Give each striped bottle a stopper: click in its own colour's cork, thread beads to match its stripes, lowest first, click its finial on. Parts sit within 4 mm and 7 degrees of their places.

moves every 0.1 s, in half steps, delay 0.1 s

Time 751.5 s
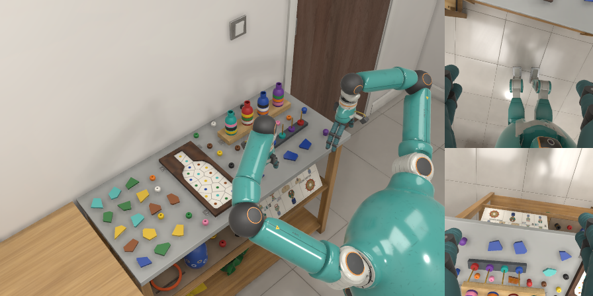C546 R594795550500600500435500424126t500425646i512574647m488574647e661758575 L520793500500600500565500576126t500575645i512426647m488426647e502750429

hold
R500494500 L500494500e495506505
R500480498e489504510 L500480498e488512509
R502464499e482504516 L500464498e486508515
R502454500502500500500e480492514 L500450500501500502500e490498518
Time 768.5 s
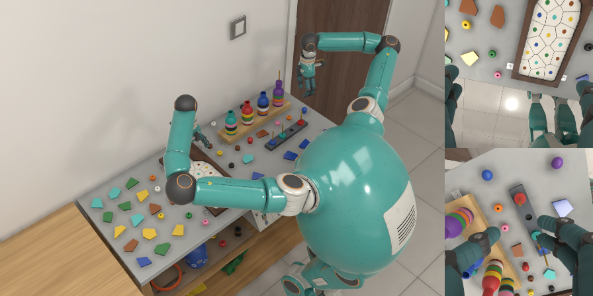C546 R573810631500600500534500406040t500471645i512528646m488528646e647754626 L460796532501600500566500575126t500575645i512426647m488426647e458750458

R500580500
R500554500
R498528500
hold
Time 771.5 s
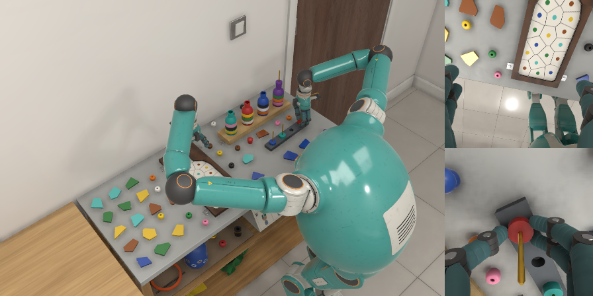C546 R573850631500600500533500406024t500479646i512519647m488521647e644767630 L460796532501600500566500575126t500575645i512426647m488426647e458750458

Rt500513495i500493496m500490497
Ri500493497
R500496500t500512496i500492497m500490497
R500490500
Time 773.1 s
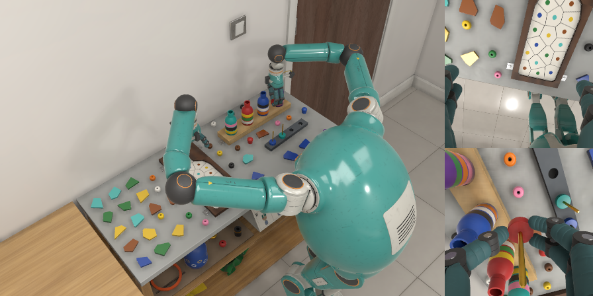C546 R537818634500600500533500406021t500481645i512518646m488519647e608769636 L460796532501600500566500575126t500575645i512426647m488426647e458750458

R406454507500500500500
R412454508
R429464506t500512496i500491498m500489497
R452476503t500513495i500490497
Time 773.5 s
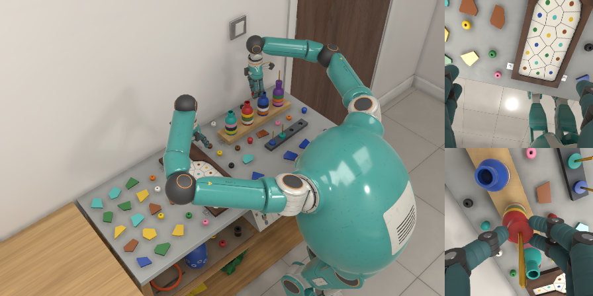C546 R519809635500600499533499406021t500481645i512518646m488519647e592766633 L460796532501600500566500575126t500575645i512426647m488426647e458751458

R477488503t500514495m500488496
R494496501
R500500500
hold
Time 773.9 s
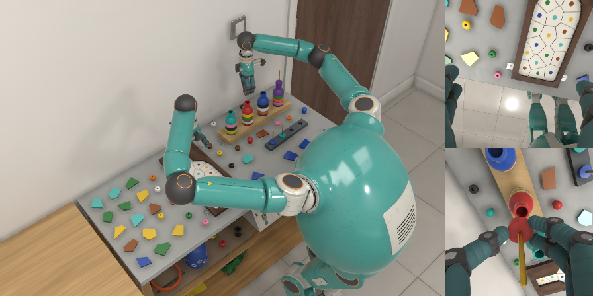C546 R512806636500600500533500406020t500481645i512518646m488518647e584764630 L460796532501600500566500575126t500575645i512426647m488426647e458751458

R500502500t500517493i500487495m500486494
R502516499500500502500t500526488i500480492m500478491
R505530497497500503500t500530485i500476490m500475489
R505536497t500530484
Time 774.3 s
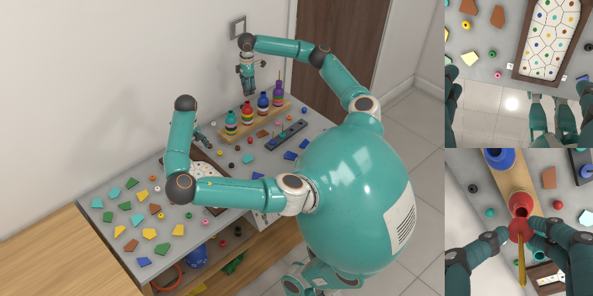C546 R512808635499600499533500406019t500481645i512518646m488518646e585765631 L460796532501600500566500575126t500575645i512426647m488426647e458751458

R502534499498500501500
R500528500
R500522500
R500522500
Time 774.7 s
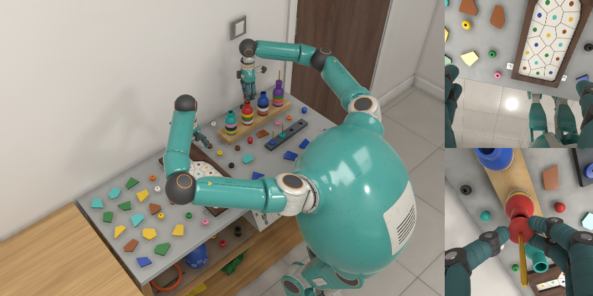C546 R513815635498600498533499406019t500482645i512518646m488518646e587769632 L460796532501600500566500575126t500575645i512426647m488426647e458751458

R500522500
R500518500
R500516500
R500516500
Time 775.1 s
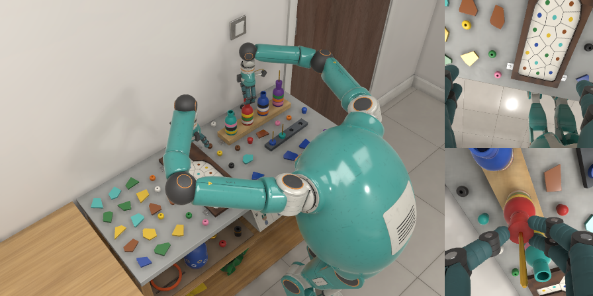C546 R513819635498600498533499406019t500482645i512518646m488518646e588771632 L460796532501600500566500575126t500575645i512426647m488426647e458751458

R500522500t500532482i500474487m500472487
R500528500i500473487
R500532500t500533481i500474488
R500534500
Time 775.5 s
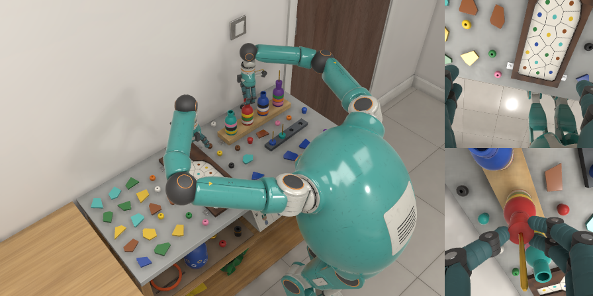C546 R513819635497600498533499406018t500482644i512518645m488518646e588772632 L460796532501600500566500575126t500575645i512426647m488426647e458751458

R498530500
R498524500
R500516500
R500508500
R498498500e502490499
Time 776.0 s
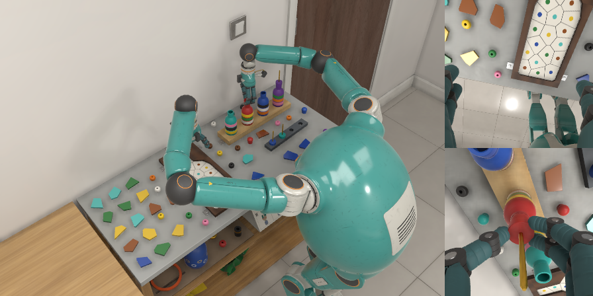C546 R513819635498600498533499406018t500482644i512518645m488518646e588772632 L460796532501600500566500575126t500575645i512426647m488426647e458751458

R498492500
R500488500
R500490498
R500492500
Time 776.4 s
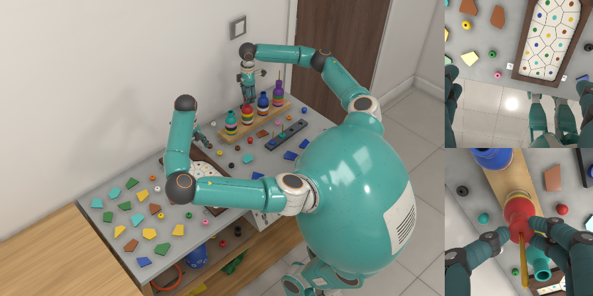C546 R513818635498600498533498406018t500483644i512518646m488518646e588770632 L460796532501600500566500575126t500575645i512426647m488426647e458750458

hold
hold
R500506500t500525487i500479492m500478491
R500512500t500509497i500493498m500492498
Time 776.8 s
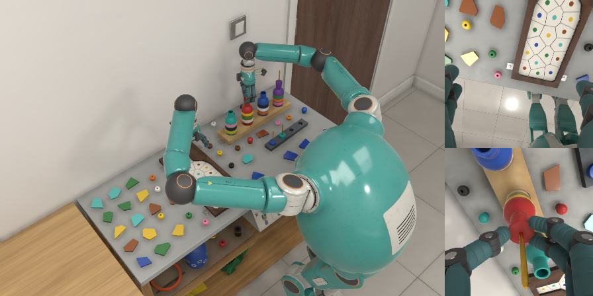C546 R513817635498600498533499406018t500482644i512518646m488518646e588770632 L460796532501600500566500575126t500575645i512426647m488426647e458750458

R500510500t500499500i500501500m500501500
R500504500t500498500i500502500m500502500
Rt500498500i500503500m500503500
R500498500t500497500i500504500m500504500
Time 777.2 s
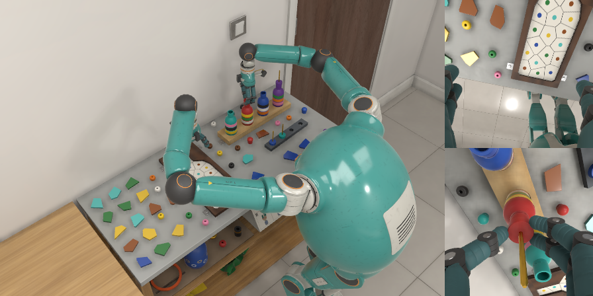C546 R513819635498600498533499406023t500480645i512520646m488520647e588771632 L460796532501600500566500575126t500575645i512426647m488426647e458750458

R500478500t500492500i500509500m500509499
R500452500t500492500i500507500m500507499
R502426499m500505500
R507408496
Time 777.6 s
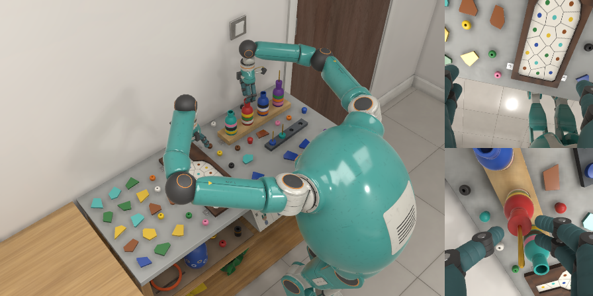C546 R513814635498600498533499406037t500473645i512527646m488527646e587769632 L460796532501600500566500575126t500575645i512426647m488426647e458750458

R526412484e515446499
R548430470e546444505
R570464457
R582494449502498499500t500500501
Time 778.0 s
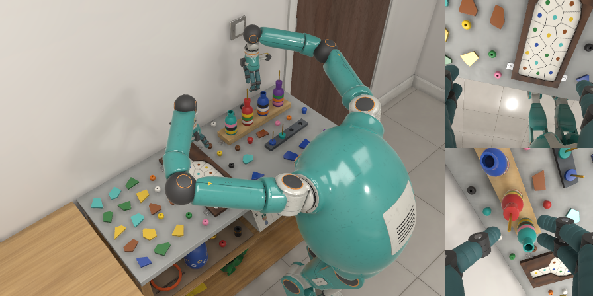C546 R518796632498600498533499406041t500471645i512529646m488529647e591758631 L460796532501600500566500575126t500575645i512426647m488426647e458751458

R588516447
R587518444500500498500
R584528446
R577544452500500498500e572498500
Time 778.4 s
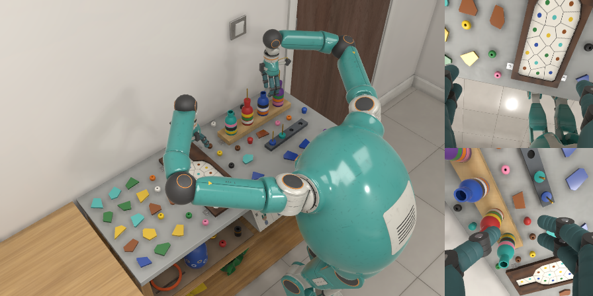C546 R540797618499600500534501406041t500470646i512529646m488529647e613757634 L460796532501600500566500575126t500575645i512426647m488426647e458750458

R555570466
R531590481
R512600493
R502598499
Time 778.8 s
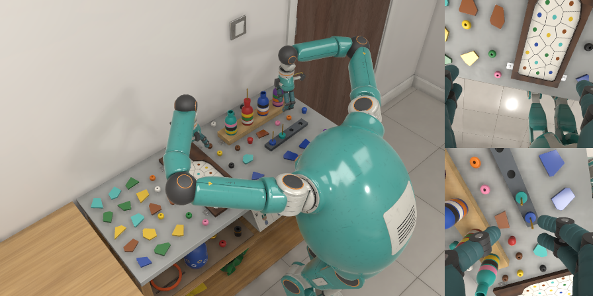C546 R550810612499600501534501406041t500471646i512529646m488529647e621760634 L460796532501600500566500575126t500575645i512426647m488426647e458751458

R498578500
R498552500
R500526500
R500508500
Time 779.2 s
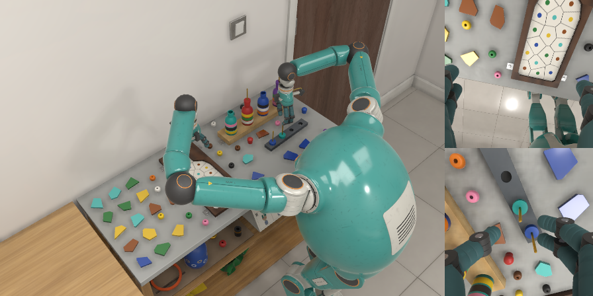C546 R550828612499600500534500406041t500471646i512529646m488529647e621767635 L460796532501600500566500575126t500575645i512426647m488426647e458751458

hold
R500500500
R500502500
R500516500500500498500
R500534502
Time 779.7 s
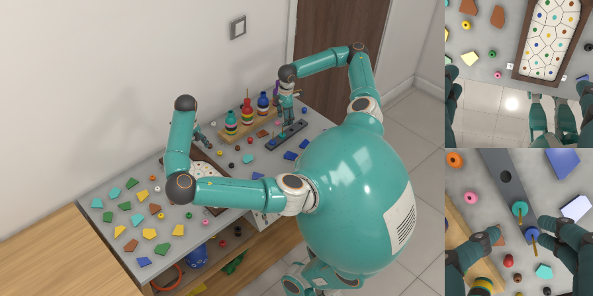C546 R550830612500600500534500406041t500471646i512529646m488529647e621768635 L460796532501600500566500575126t500575645i512426647m488426647e458751458

R500548502
R500558500
R500562500
R500560500
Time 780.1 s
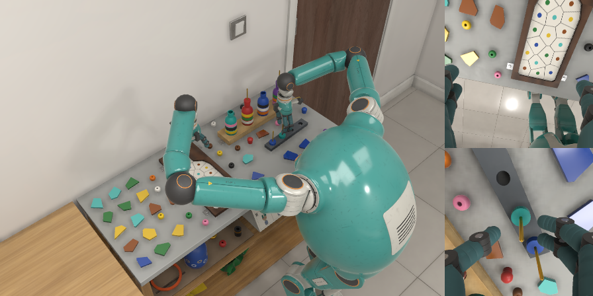C546 R550842612500600500534500406041t500471646i512529646m488529647e620774636 L460796532501600500566500575126t500575645i512426647m488426647e458751458

R500548500
R500534500
R500518500
hold
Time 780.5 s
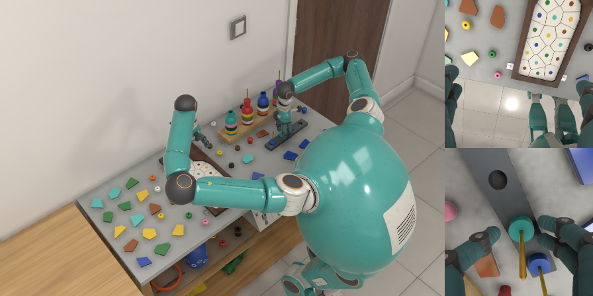C546 R550850612500600500534500406041t500471646i512529646m488529647e619778636 L460796532501600500566500575126t500575645i512426647m488426647e458751458

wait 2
Rt500506500i500496501m500495500
R502500499
Rt500506500i500496500m500495500
R500500500t500506500i500494500m500495500
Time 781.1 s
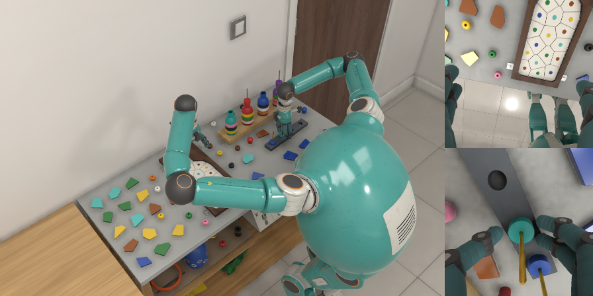C546 R550850612500600500534500406034t500475646i512526647m488526647e620778636 L460796532501600500566500575126t500575645i512426647m488426647e458751458

Rt500506500i500494500m500495500
Rt500506500i500495500m500495500
Rt500503500i500494500m500495500
Ri500499500m500499500
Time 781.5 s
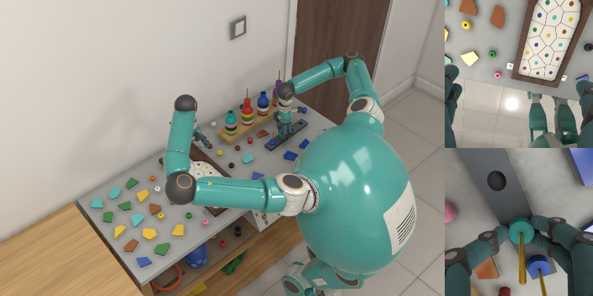C546 R550850612500600500534500406023t500481646i512520647m488521647e620778636 L460796532501600500566500575126t500575645i512426647m488426647e458751458

Rt500508497i500495498m500495498
Rt500514494i500491496m500490496
Rt500518492i500487495m500487495
hold
Rm500487496
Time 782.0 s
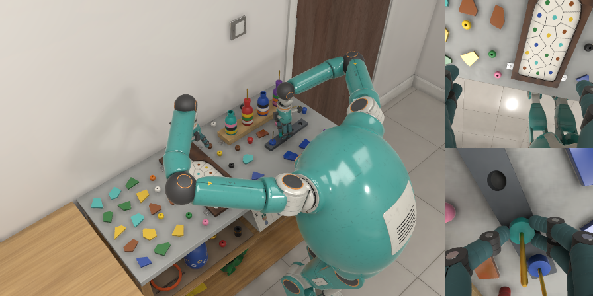C546 R550850612500600500534500406020t500482645i512519646m488520646e620778636 L460796532501600500566500575126t500575645i512426647m488426647e458751458

hold
R500498500
R500490500
R500470500
R498448500
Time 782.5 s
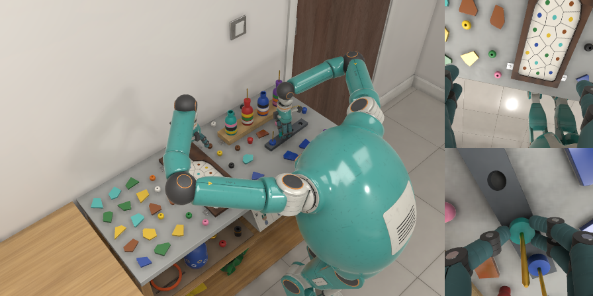C546 R550849612500600500534500406020t500483645i512519646m488520647e620777636 L460796532501600500566500575126t500575645i512426647m488426647e458751458

R494422501
R485404503
R470400503
R454406506
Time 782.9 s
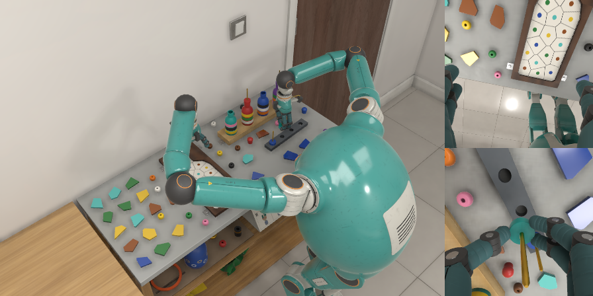C546 R548830612500600500534500406020t500483645i512519646m488520647e618769636 L460796532501600500566500575126t500575645i512426647m488426647e458751458

R437418508e434478499
R422432511498500500500e421482496
R409448514e410484489
R402462514
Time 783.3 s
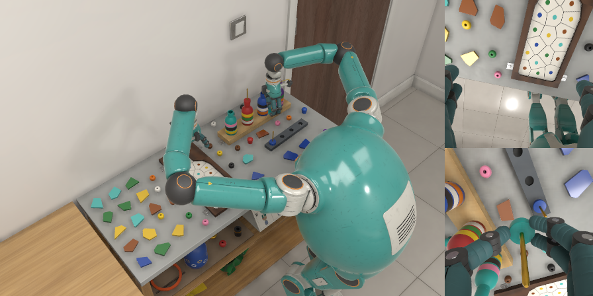C546 R535815614500600500534499406020t500483645i512519646m488520647e606766635 L460796532501600500566500575126t500575645i512426647m488426647e458751458

R398474515
R396486515
R394486514
R400488516
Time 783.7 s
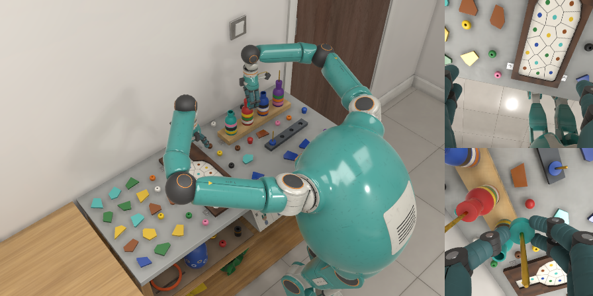C546 R510808617501600499534499406020t500483645i512519646m488520647e579764628 L460796532501600500566500575126t500575645i512426647m488426647e458750458

R421490513
R447494508
R474496506
hold
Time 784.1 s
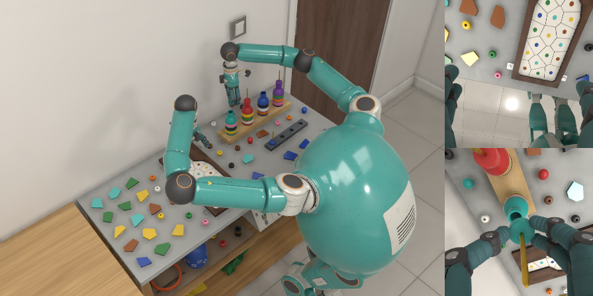C546 R495806619501600499534499406020t500483645i512519646m488520647e568763621 L460796532501600500566500575126t500575645i512426647m488426647e458750458

R500500502
hold
R500504500t500519492i500485495m500483494
R500516502t500529484i500476490m500475489
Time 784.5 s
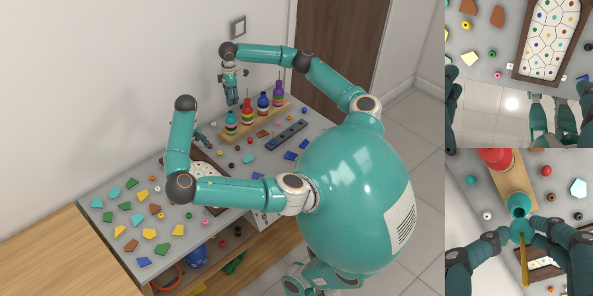C546 R494806620500600500534500406020t500483645i512519646m488520647e567763621 L460796532501600500566500575126t500575645i512426647m488426647e458750458

R501530504t500533481i500473488m500471487
R501536504498500500500
R499534504t500533481m500471487
R500528502
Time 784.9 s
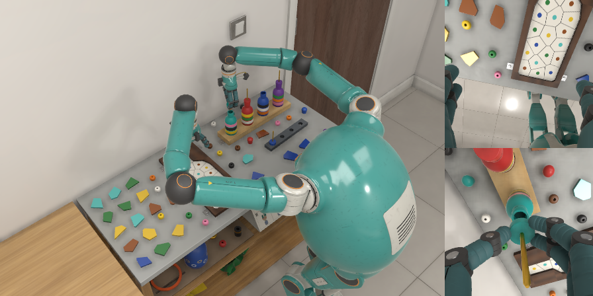C546 R494812621500600499534499406018t500483645i512518646m488520646e568767622 L460796532501600500566500575126t500575645i512426647m488426647e458750458

R500522500
R500518500
R500520500
R500520500e503504503
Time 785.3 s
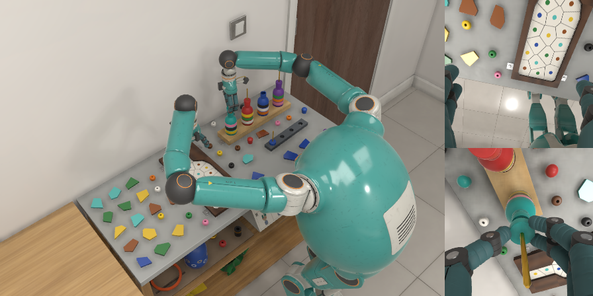C546 R494817621500600499534499406018t500484645i512518646m488520646e568769622 L460796532501600500566500575126t500575645i512426647m488426647e458750458

R500518500
R500518500
R500524502500500500500
R500530502
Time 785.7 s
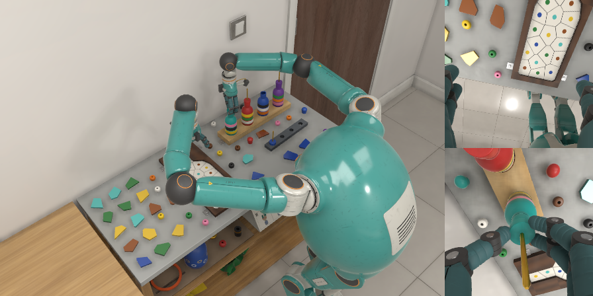C546 R494819621500600499534499406018t500484645i512518646m488520646e568769622 L460796532501600500566500575126t500575645i512426647m488426647e458751458

R500534502t500533480i500473488m500472488
R498534501
hold
R498526500
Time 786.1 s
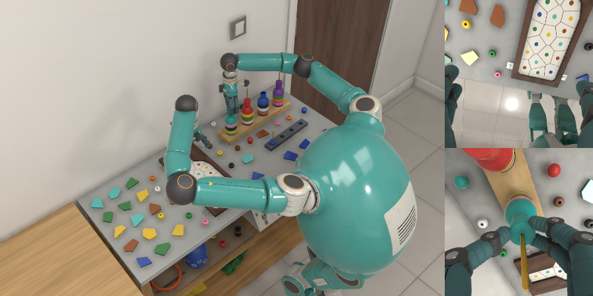C546 R494819621499600499534499406018t500484644i512518646m488520646e569770623 L460796532501600500566500575126t500575645i512426647m488426647e458751458

R498518500
R498510500
R498502500
R500494500
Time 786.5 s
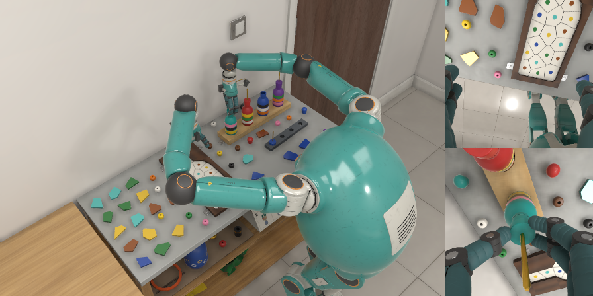C546 R494819621500600499534499406018t500484644i512518646m488520646e568770623 L460796532501600500566500575126t500575645i512426647m488426647e458751458

R500490500
R500488502t500531483i500475489m500473489
Rt500531482i500474488m500473488
Rt500533481i500473488m500472488
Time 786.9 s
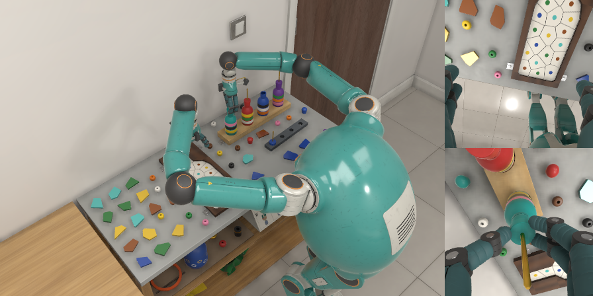C546 R494818621500600499534499406018t500484644i512518646m488520646e568769623 L460796532501600500566500575126t500575645i512426647m488426647e458751458

hold
R500500500
R500504500t500528485i500477490m500476490
R500506500t500524488i500481492m500479492
R500508500
R500508500
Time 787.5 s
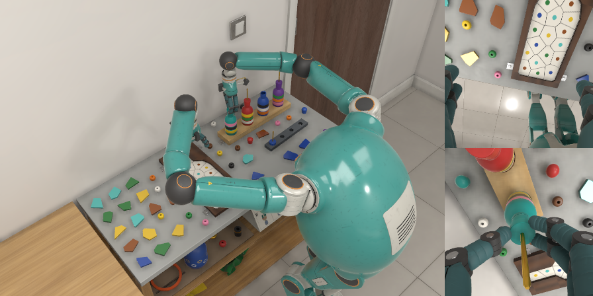C546 R494818621500600499534499406019t500484644i512518646m488520646e568769623 L460796532501600500566500575126t500575645i512426647m488426647e458751458

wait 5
R500504500
hold
Rt500526487i500479492m500478492
Rt500529484i500477490m500476490
Rt500532482i500474489m500473489
Rt500517492i500486495m500486495
Rt500499500i500500501m500500501
Rt500498500i500501500m500501500
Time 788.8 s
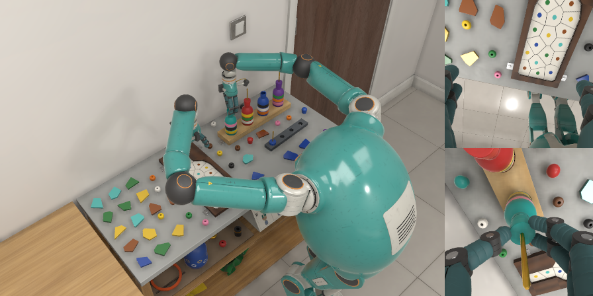C546 R494819621500600499534499406020t500482645i512519646m488521646e568770623 L460796532501600500566500575126t500575645i512426647m488426647e458751458

Rt500498500i500503500m500503500
R498492500t500498500i500504500m500504500
R498472500t500491500i500508500m500508500
R500444498t500490500i500507500
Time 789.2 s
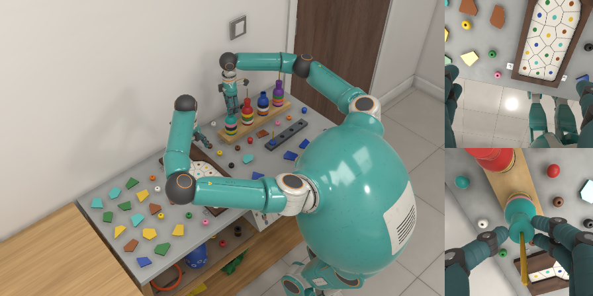C546 R494818621500600499534499406027t500479645i512522647m488524647e568769623 L460796532501600500566500575126t500575645i512426647m488426647e458751458

R502420499m500503500
R513412495e505452497
R532424487t500499501e523454507
R554456478e550462522
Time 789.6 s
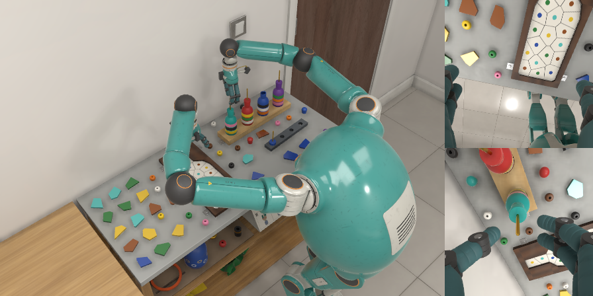C546 R498799619500600499534499406041t500470645i512528647m488529647e570759622 L460796532501600500566500575126t500575645i512426647m488426647e458751458

R573498470e572480533
R582530466
R582542466
R580544465500500500500
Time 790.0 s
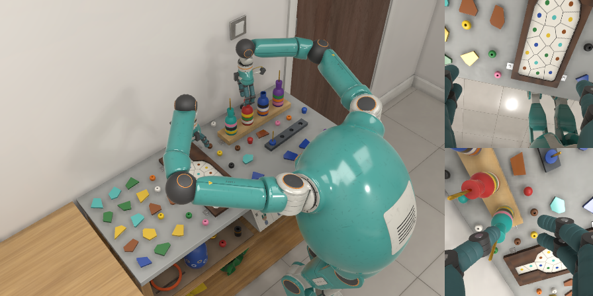C546 R512801613500600500534500406041t500470646i512529647m488529647e582757628 L460796532501600500566500575126t500575645i512426647m488426647e458750458

R580542465
R580544465
R579548467
R566558472500500498500e551512510
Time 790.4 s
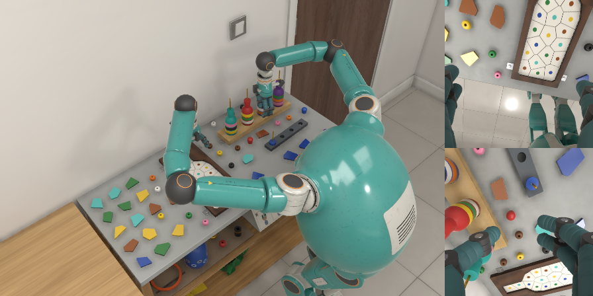C546 R532812605499600500534500406041t500470646i512529647m488528647e601762634 L460796532501600500566499575126t500575645i512426647m488426647e458750458

R543574481e531524507
R521572490e513536505
R507556497e503532503
R500534500e503522503
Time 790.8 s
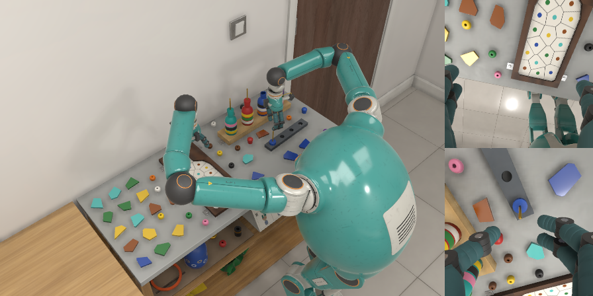C546 R539825602500600500534500406041t500470646i512529647m488528647e605767635 L460796532501600500566500575126t500575645i512426647m488426647e458751458

R500516500e498508500
R500502500
hold
hold
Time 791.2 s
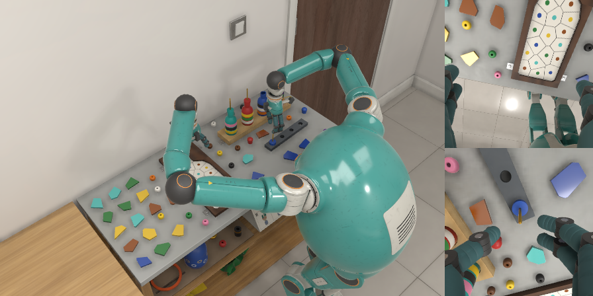C546 R539829602500600500534500406041t500470646i512529647m488528647e605769635 L460796532501600500566500575126t500575645i512426647m488426647e458750458

R500516502
R500534502
R500550500
R500558500
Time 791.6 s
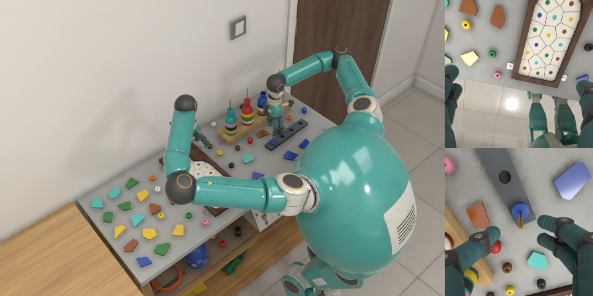C546 R539834602500600500534500406041t500470646i512529647m488528647e605771635 L460796532501600500566500575126t500575645i512426647m488426647e458750458

R500562500
R500560500
R500550500
R500536500
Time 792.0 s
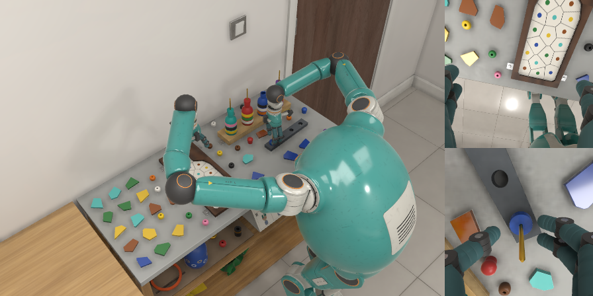C546 R539848602500600500534500406041t500470646i512529647m488528647e605779635 L460796532501600500566500575126t500575645i512426647m488426647e458750458

R500518500500500500500
hold
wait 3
R500498500
hold
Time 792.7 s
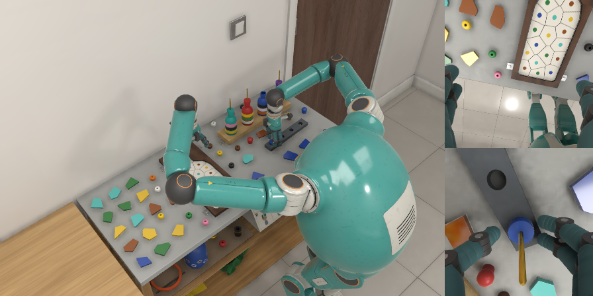C546 R539850602500600500534500406041t500470646i512529647m488528647e605780635 L460796532501600500566500575126t500575645i512426647m488426647e458750458

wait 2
Rt500506500i500495500m500495500
hold
Rt500506500i500495500m500495500
Rt500506500i500495500m500495500
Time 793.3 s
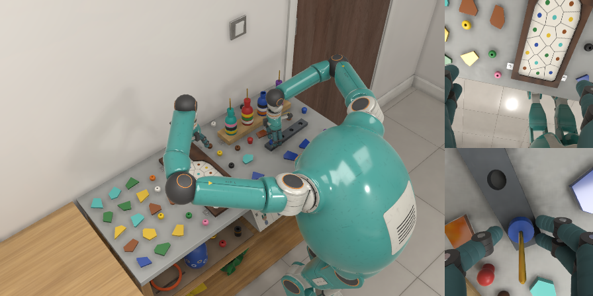C546 R539850602500600500534500406032t500475646i512525647m488525647e605780635 L460796532501600500566500575126t500575645i512426647m488426647e458750458

Rt500506500i500495500m500495500
Rt500506500i500495500m500495500
Rt500503500i500495500m500495500
Rt500504498i500498499m500497499
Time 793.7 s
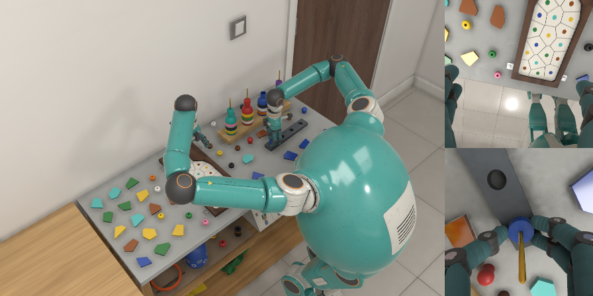C546 R539850602500600500534500406023t500480646i512520647m488520647e605780635 L460796532501600500566500575126t500575645i512426647m488426647e458750458

Rt500510496i500494498m500493498
Rt500516493i500489496m500489496
Rt500517493i500488496m500488495
Ri500487495m500487495
